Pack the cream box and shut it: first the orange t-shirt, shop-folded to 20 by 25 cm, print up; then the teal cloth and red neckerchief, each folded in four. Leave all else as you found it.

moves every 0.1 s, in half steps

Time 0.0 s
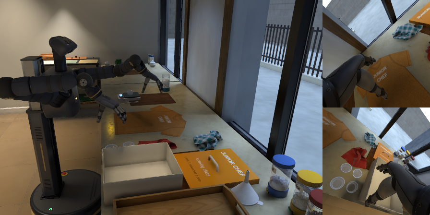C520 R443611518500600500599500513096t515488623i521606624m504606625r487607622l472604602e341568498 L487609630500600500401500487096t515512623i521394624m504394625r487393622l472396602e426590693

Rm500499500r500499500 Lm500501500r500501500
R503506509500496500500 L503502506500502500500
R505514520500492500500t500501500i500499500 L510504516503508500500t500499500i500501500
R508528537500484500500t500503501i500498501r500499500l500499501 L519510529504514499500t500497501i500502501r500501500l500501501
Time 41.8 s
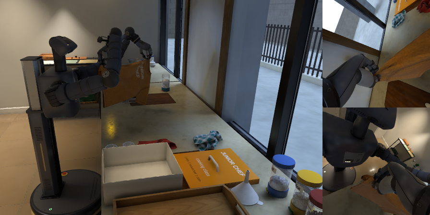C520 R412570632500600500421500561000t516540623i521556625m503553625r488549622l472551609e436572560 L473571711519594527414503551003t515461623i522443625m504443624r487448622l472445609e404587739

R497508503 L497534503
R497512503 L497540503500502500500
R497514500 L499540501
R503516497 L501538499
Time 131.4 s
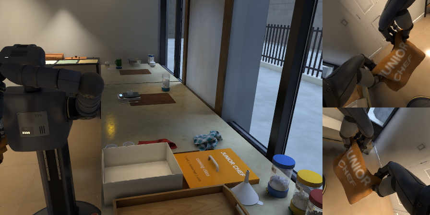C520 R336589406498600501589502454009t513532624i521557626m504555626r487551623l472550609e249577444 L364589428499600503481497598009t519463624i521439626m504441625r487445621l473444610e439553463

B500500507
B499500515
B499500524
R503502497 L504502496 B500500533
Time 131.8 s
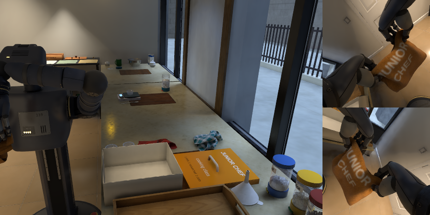C520 R340589407499600501591502458009t513532624i521557626m504555626r487551623l472550609e253577440 L368589429499600502477498597009t519463624i521439626m504441625r487445621l473444610e442553467

B500500542
L506500500 B500500550
R501498501 L504500502 B500500556
Lm500505498 B500500562
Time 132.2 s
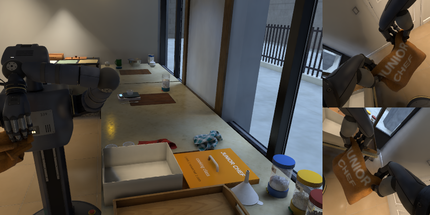C520 R359589406498600501596502471009t514532624i521557626m504555626r487551623l472550609e267577426 L383589432499600502464498593009t519464624i521439626m504441625r487445621l473444610e450553480

R501498499 B500500568
B500500573
R500498500500498500500 B500500577
L504500502 B500500581
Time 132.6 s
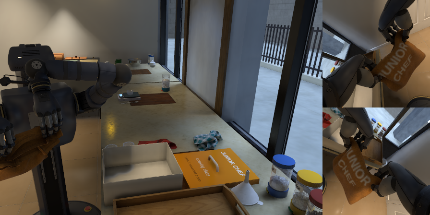C520 R389589411498600500600502496009t515532624i521557626m504555626r487551623l472550609e292577410 L406589442498600502442498582009t518464624i521439626m504441625r487445621l473444610e459553502

R500500500 B500500583
B500500584
Lr501502500 B500500583
B500500583
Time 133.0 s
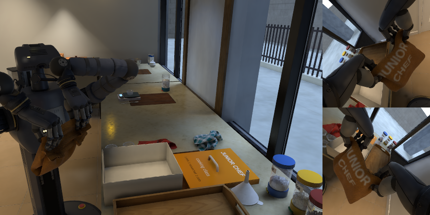C520 R418589423498600500598502521009t516532624i521557626m504555626r487551623l472550609e324577399 L427589458498600501424498565009t517464624i521439626m504441625r487445622l473444610e464553529

B500500581
B500500578
B500500574
Lt500484494 B500500570
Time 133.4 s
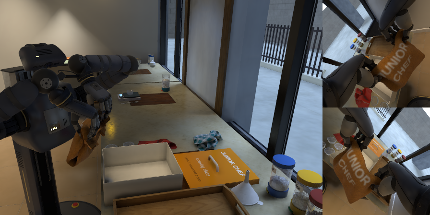C520 R439589439498600500592502540008t516532624i521557626m504555626r487551622l472550609e355577396 L440589474498600501412498548009t517464624i522439626m504441625r488445622l473444610e461553554

B500500564
B500500558
B500500551
L499500499 B500500543
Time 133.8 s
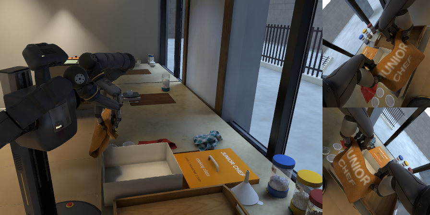C520 R454589455498600499583502555008t517533624i521557626m504555626r487550622l472550609e379577398 L449589491498600500405498532009t516464624i522439626m504441625r488445622l473444610e456553573

B500500534
R497500497 B500500526
B500500518
R497498497500502500500 L500502497 B500500509
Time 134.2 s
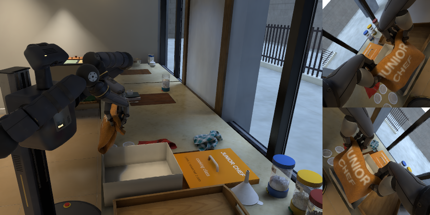C520 R460589464498600499578502562008t517533624i521557626m504555626r487550622l472550609e390577401 L452589499498600500403498524009t516464624i522439626m504441625r488445622l473444610e452553581

hold
R499500496
L499498501
hold
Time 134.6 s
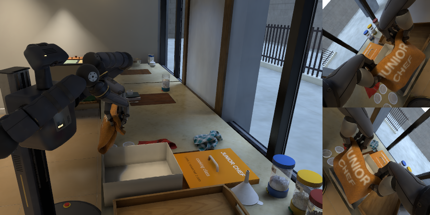C520 R460589464498600499579502562008t517533624i521557626m504555626r487550622l472550609e391577401 L452589499498600500403498523009t516464624i522439626m504441625r488445622l473444610e452553581

hold
hold
hold
R506506497 L506506497
R513514496 L513516496
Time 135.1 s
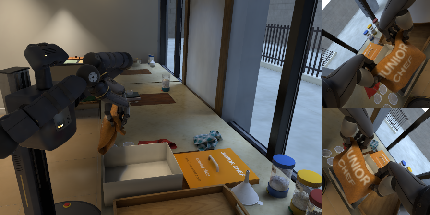C520 R460590464498600499579502562008t517533624i521557626m504555626r487550622l472550609e391577401 L453590498498600500403498523009t516464624i522439626m504441625r488445622l473444610e452553581

R523526495 L521526493
R528534492 L527532491
R530540491500498500500 L530540491
R529542489 L527544491
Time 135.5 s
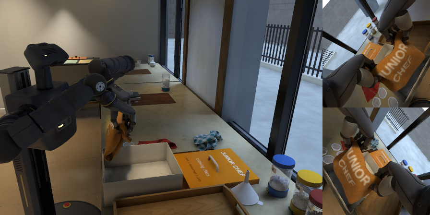C520 R465596462498600499578502562008t517533624i521557626m504555626r487550622l472550609e393580401 L458596497498600500403498523009t516464624i522439626m504441625r488445622l473444610e454557581

R523546492 L521546493500498500500
R514546495 L514548495
R506548497 L506550497
R501550499 L501552499
